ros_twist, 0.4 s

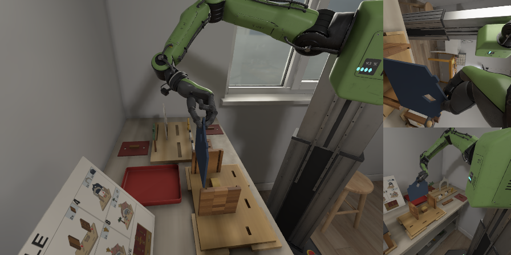R 420 -331 301, 55 60 -59, -75 66 -4, 2, tips 15 37 125, 24 55 125, 6 53 126, -10 41 59. Base. Camera 788 -96 536, -69 -52 -50, -62 79 4

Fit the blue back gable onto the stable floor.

twist: {linear: {x: -0.001, y: 0.003, z: -0.013}, angular: {x: -0.01, y: -0.02, z: 0.00}}
gripper: {position: 0.000}
thumb: {thumb_x: 0.000, thumb_y: 0.000, thumb_z: 0.000}
index: {index_x: 0.000, index_y: 0.000, index_z: 0.000}
middle: {middle_x: 0.000, middle_y: 0.000, middle_z: 0.000}
ring: {ring_x: 0.000, ring_y: 0.000, ring_z: 0.000}
cmd_vel: {linear: {x: 0.000, y: 0.000}, angular: {z: 0.000}}
